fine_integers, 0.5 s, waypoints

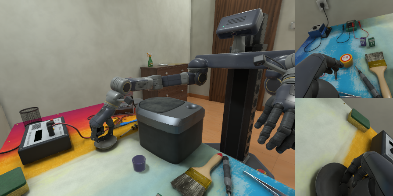R 755 -204 16, 0 0 -100, 100 0 0, 0, tips 18 39 106, 19 55 107, 6 44 66, -9 40 59, -21 40 54. L 491 233 126, 24 -31 -92, -94 -32 -13, 96, tips 15 12 123, 21 -106 124, 4 -106 125, -13 -107 122, -28 -104 102. Camera 914 298 332, -59 -75 -29, -77 63 -6
75550,-20407,1615,-22237,-22175,8,0,1809,3915,10574,1912,5500,10725,638,4362,6639,-944,4012,5929,-2099,3999,5360,49144,23296,12590,23970,-17588,5779,9600,1501,1195,12309,2111,-10564,12424,398,-10617,12530,-1257,-10691,12154,-2815,-10436,10223

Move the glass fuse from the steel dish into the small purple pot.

75567,-20413,4268,-22229,-22176,31,0,1811,4115,10474,1920,5400,10724,638,4362,6739,-1044,4112,5929,-2134,4016,5428,49150,23313,12568,23975,-17589,5795,9600,1501,1195,12309,2111,-10563,12425,398,-10616,12531,-1257,-10691,12154,-2815,-10435,10223
